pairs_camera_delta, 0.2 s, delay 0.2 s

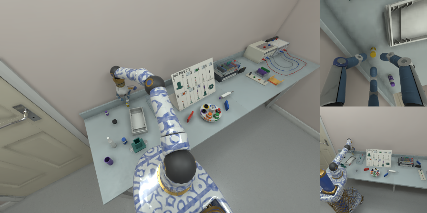R -264 -55 944, 0 62 79, -48 69 -54, 37, tips 0 -27 147, 23 13 147, -23 13 147. Base. Camera 1597, 0 -62 -78

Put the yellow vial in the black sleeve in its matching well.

position x=+0 y=+16 z=+22 grip=-15 thumb thumb_x=+0 thumb_y=+8 thumb_z=-1 index index_x=-7 index_y=-4 index_z=-2 middle middle_x=+8 middle_y=-4 middle_z=-2 | base forward=+0 left=+0 turn_left=+0.0
